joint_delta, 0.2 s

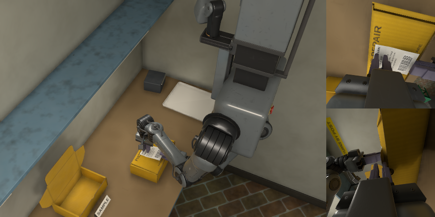R joints -24 -8 -35 67 38 38 96, 333 -21 94, 100 2 -8, -8 0 -100, 13. L joints 11 -8 -35 73 9 -87 -62, 426 -19 88, 0 0 -100, -100 -2 0, 13. Torso joints 628. Base. Camera -88 939 1603, 27 -61 -74, -91 -42 2

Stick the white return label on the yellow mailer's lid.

R489505499506501502500501 L499499501493500506500501 T499 B500500500
